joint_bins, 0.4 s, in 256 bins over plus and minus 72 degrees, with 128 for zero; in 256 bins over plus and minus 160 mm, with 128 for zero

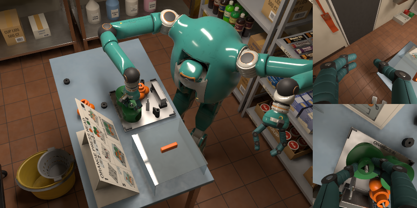R joints 87 55 -73 107 -89 89 -21, 428 -147 102, 0 -4 -100, 2 -100 4, 29, tips 0 -23 145, 12 22 146, -12 24 146. L joints 76 119 -46 112 -86 71 -49, 424 502 380, 65 20 -74, 31 -95 1, 39, tips 0 29 146, 12 -27 147, -12 -27 147. Torso joints 487. Base. Camera 1134 508 1376, -50 -35 -79, -61 79 3

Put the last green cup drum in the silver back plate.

128 128 128 128 128 128 128 71 128 110 134 128 144 132 128 145 133 128 128 128 128 128 128 128 81 128 128 128 128 128 128 128 128 128 128 128 128 128
